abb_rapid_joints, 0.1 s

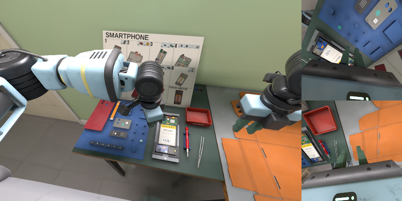R joints 149 55 -111 123 -78 82 66, 435 -242 117, 0 0 -100, -1 -100 0, 30. L joints 123 23 -94 107 88 -86 21, 457 50 45, 0 0 -100, 90 44 0, 15. Torso joints 307. Base. Head 9 49. Camera 222 12 442, 65 10 -75, 15 -99 0
T_ROB_R: MoveAbsJ [148.8,54.6,-111.1,123.2,-78.1,82.0,65.9], vmax, fine, tool0;
T_ROB_R: g_MoveTo 29.9;
T_ROB_L: MoveAbsJ [123.1,22.7,-93.9,107.3,88.4,-86.3,20.6], vmax, fine, tool0;
T_ROB_L: g_MoveTo 15.1;
Set_torso [307.4];
Set_base [0.0,0.0,0.0];
Set_head [8.7,48.6];

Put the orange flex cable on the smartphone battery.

T_ROB_R: MoveAbsJ [148.9,54.6,-111.1,123.2,-78.1,82.0,65.9], vmax, fine, tool0;
T_ROB_L: MoveAbsJ [123.1,29.7,-93.8,108.2,88.4,-86.4,32.0], vmax, fine, tool0;
